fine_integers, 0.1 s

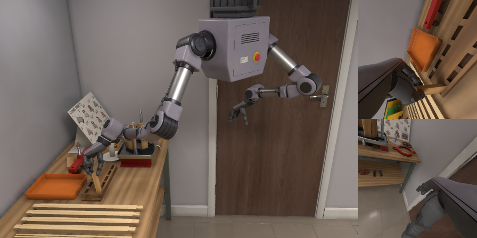R 162 -269 145, -9 14 -99, 100 2 -9, 96, tips 15 -12 123, 26 105 124, 5 106 125, -16 106 122, -40 102 103. L 270 619 117, -49 32 -81, -70 -70 15, 8, tips 15 -31 125, 21 -54 126, 5 -54 126, -11 -40 66, -27 -38 60. Base. Camera -872 1087 815, 71 -61 -36, -66 -75 -3
16154,-26950,14480,-20917,-21249,-543,9600,1505,-1207,12306,2592,10544,12443,500,10634,12532,-1610,10620,12173,-3973,10204,10317,26987,61899,11700,-26517,11805,9263,795,1509,-3068,12481,2096,-5356,12616,500,-5370,12564,-1129,-3999,6608,-2702,-3753,5961,0,0,0

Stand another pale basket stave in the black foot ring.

16160,-26957,14508,-20917,-21250,-541,9600,1499,-1201,12307,2592,10539,12445,500,10631,12533,-1610,10615,12175,-3972,10200,10320,26960,61904,11685,-26517,11804,9267,0,1809,-5968,11281,1996,-3956,11916,500,-4270,11864,-1129,-3999,6308,-2702,-3753,5761,-14,-13,0
